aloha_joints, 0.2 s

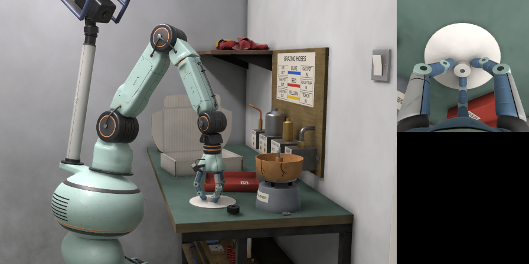R joints 74 22 124 21 32 -161, 86 -384 21, 1 -1 -100, 36 93 0, 37, tips 0 -27 147, 23 13 147, -23 13 146. Torso joints 161. Base. Camera -1019 -1563 477, 66 74 -15, 75 -66 0
[1.288, 0.379, 2.170, 0.367, 0.560, -2.802, 0.26, 0.000, -0.027, 0.147, 0.023, 0.013, 0.147, -0.023, 0.013, 0.146, 0.161, 0.000, 0.000, 0.000]

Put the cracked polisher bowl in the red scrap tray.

[1.294, 0.348, 2.165, 0.348, 0.596, -2.785, 0.29, 0.000, -0.029, 0.147, 0.025, 0.014, 0.147, -0.025, 0.014, 0.146, 0.161, 0.000, 0.000, 0.000]
